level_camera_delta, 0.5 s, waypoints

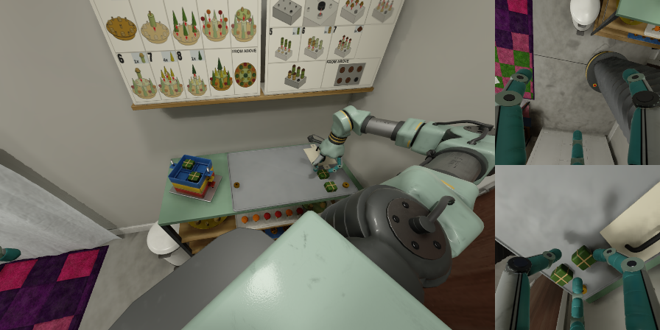R 336 554 489, -1 100 0, 90 1 44, 56, tips 0 -36 147, 31 18 147, -31 18 147. L -442 297 7, 0 100 0, 64 0 77, 142, tips 0 82 147, 71 -41 147, -71 -41 147. Base. Head -39 48. Camera 633, 0 74 67, 100 0 0

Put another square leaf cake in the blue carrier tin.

R528504500500503499499t500500500i500500500m500500500 L500500500500500500500 B500500500
